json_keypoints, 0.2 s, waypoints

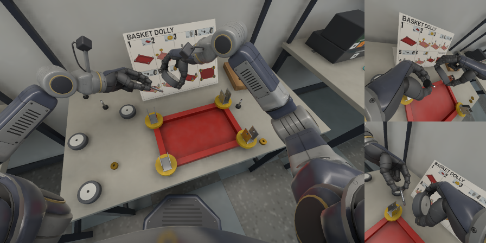R 527 37 226, -7 32 -94, 77 62 15, 69, tips 15 5 125, 24 89 126, 7 89 125, -10 43 56, -22 42 51. L 486 122 230, -2 -89 -46, -95 -12 29, 18, tips 15 -29 124, 24 -62 126, 6 -63 125, -11 -43 56, -22 -42 51. Base. Head 0 57. Camera 104 1 598, 54 0 -84, 0 -100 0
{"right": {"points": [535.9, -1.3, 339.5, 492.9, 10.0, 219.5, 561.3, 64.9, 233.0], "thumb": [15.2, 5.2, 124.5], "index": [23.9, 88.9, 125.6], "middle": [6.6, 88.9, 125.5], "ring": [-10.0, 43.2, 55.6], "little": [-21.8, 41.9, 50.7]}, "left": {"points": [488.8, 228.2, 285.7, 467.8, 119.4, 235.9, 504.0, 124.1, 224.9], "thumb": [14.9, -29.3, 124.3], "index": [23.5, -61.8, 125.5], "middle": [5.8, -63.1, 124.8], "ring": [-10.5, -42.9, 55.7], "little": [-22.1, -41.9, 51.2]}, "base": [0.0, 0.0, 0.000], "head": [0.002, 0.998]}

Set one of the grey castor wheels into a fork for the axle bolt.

{"right": {"points": [556.3, -67.3, 333.1, 508.8, -35.5, 221.3, 569.3, 5.5, 231.6], "thumb": [16.1, 20.9, 124.1], "index": [23.5, 80.5, 125.9], "middle": [6.4, 82.2, 125.0], "ring": [-10.2, 43.5, 55.4], "little": [-21.4, 41.9, 50.6]}, "left": {"points": [497.5, 180.4, 276.4, 489.4, 67.8, 234.1, 510.8, 71.8, 225.8], "thumb": [17.0, -48.8, 117.8], "index": [21.6, -50.2, 121.6], "middle": [5.8, -55.6, 122.0], "ring": [-10.3, -42.8, 55.8], "little": [-21.4, -41.1, 52.0]}, "base": [0.0, -0.1, 0.000]}
